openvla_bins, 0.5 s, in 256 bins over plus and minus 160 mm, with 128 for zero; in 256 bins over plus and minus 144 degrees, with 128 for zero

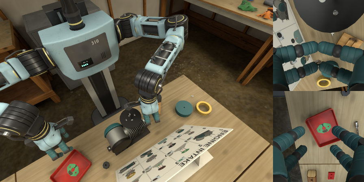R -274 200 510, 7 60 79, 54 64 -54, 41, tips 18 -29 131, 19 29 131, -19 28 131, -19 -29 131. L 53 104 589, 8 60 79, -26 -76 60, 0, tips 19 6 109, 19 -7 109, -19 -8 109, -19 8 110. Base. Camera 723, -7 -60 -79

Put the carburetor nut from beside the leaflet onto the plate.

128 128 128 128 128 128 95 128 128 128 128 128 128 128 128 128 128 128 128 76 131 103 125 103 96 0 128 128 128 128 128 128 128 128 128 128 128 128 128 128 128
